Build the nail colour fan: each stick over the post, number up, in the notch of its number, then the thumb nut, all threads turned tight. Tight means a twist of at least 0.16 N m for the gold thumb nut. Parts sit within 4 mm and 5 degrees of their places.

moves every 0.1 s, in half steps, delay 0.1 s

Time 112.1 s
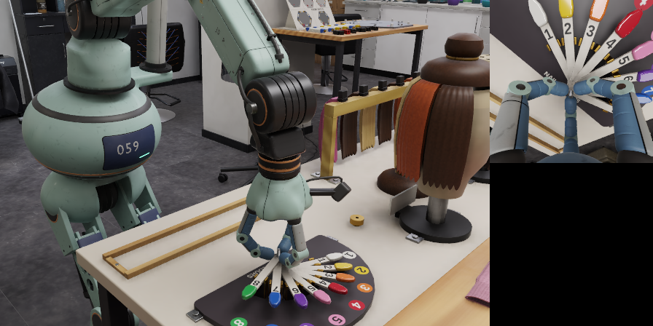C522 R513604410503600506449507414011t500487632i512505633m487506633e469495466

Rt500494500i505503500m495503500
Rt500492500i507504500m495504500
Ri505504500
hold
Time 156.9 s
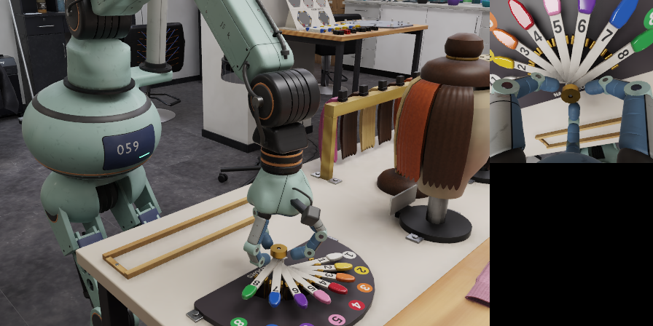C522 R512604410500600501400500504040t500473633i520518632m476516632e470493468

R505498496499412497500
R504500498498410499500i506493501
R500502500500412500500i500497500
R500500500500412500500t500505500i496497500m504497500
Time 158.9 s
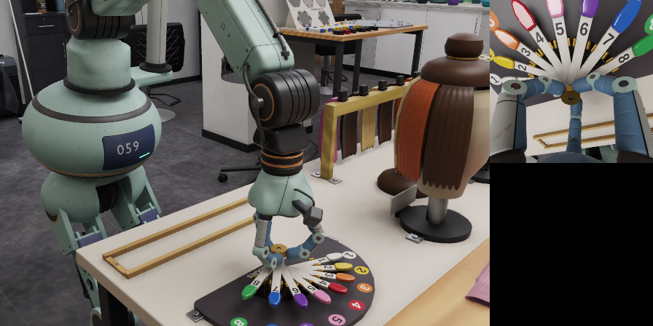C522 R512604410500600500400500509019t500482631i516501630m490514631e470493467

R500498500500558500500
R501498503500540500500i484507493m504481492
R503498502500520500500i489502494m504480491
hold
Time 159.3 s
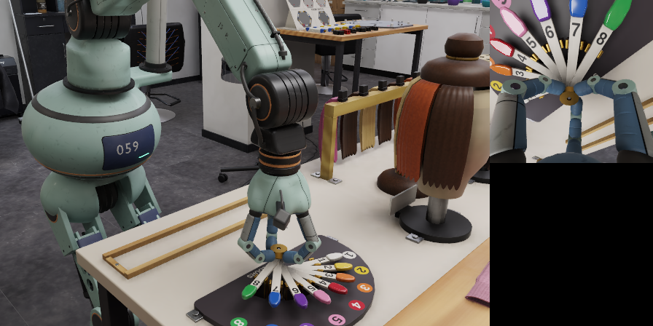C522 R512604409501600500415500553017t500482632i513505630m490514631e470493467

R505498503
Rt500509494i490503495m503479491
Rt500507496i494499497m504486494
R505498503499492502500t500502499i497501499m502496499
R505496503499486502500t500499500i501500500m499500500
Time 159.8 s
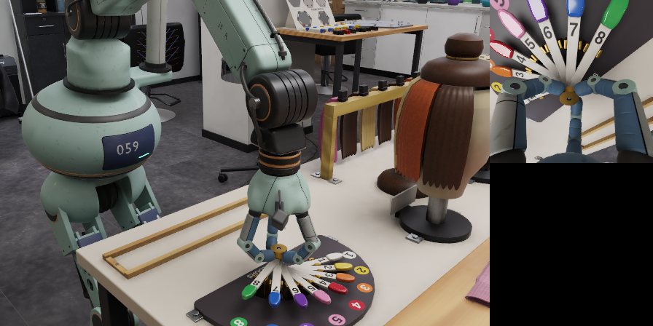C522 R512604409500600501415500553017t500482632i513505630m490515631e470493467

R505484503500490500500t500497500i502502500m497501500
R502466504t500495500i503502500m495501500
R495442504497498498500t500489501i509507500m488503500
R485426505491498495500t500495500i507506500m490499500
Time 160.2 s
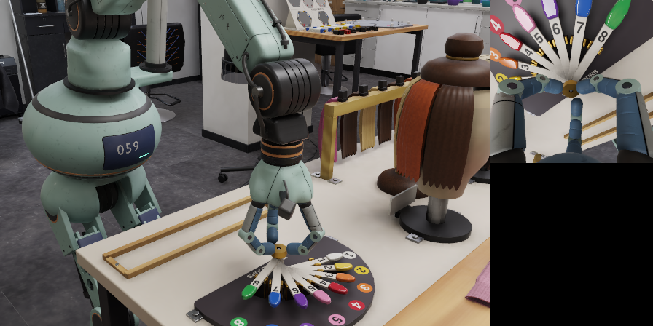C522 R512599410501600500412500548025t500477632i517507631m487516632e469491468

R467424509487500490500t500491503i515510507m483503507
R453428514485500487500t500489510i513509512m485503512
R439440518481500485500t500485513i512508512m486505512
R430452522479500485500t500490509i508505508
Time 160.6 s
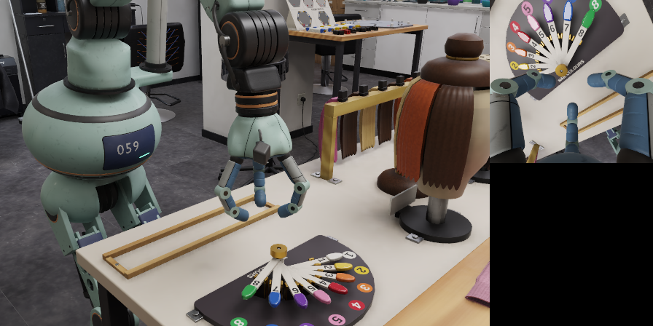C522 R505583412509599489413513547057t500464639i532518640m469520641e462472475

R421468524479500485500m496501503
R421480524481500485500t500498501
R428492521485500487500t500499500
R439502518487500490500
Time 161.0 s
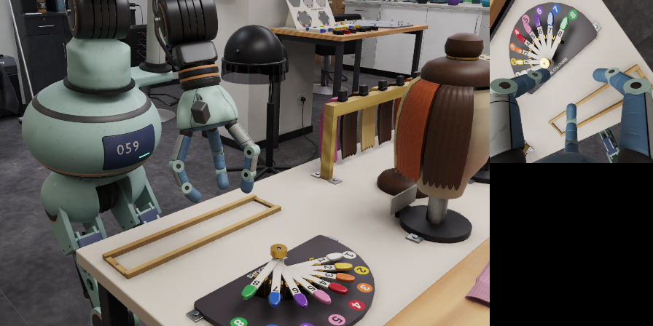C522 R489577417521594474415531544071t500457646i538522646m463522645e450455484

R445506515488500493500
R454510512491500495500
R464512509495500497500
R481508505
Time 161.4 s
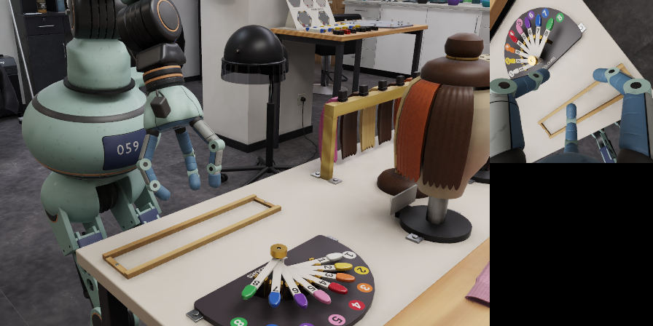C522 R478578419526591467417538541071t500457646i538522646m463522645e444451487

hold
hold
hold
hold
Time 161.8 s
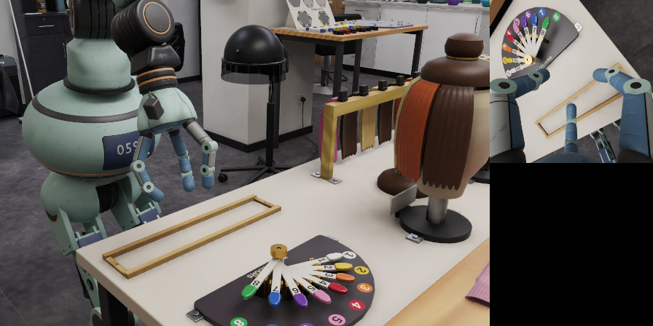C522 R476579420526591467417539541071t500457646i538522646m463522645e443451487

hold
hold
hold
hold
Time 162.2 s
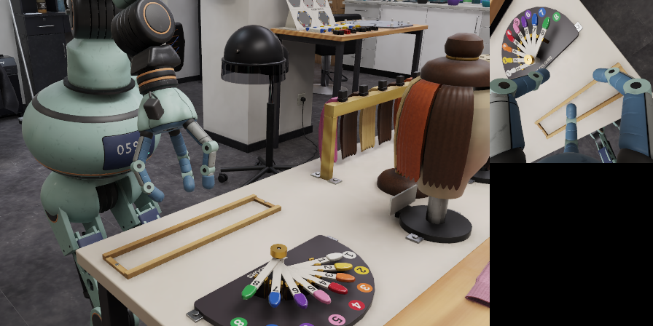C522 R476579420526591467417539541071t500457646i538522646m463522645e443451487

hold
hold
hold
hold
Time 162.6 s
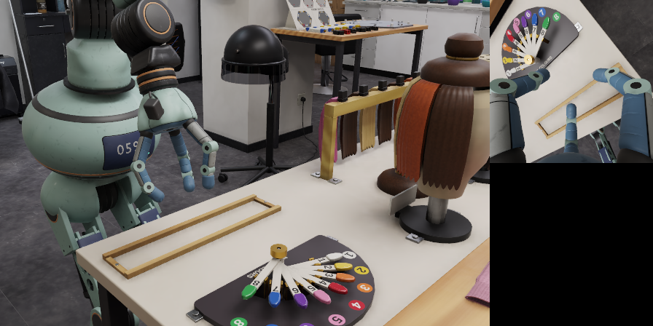C522 R476579420526591467417539541071t500457646i538522646m463522645e443451487

done
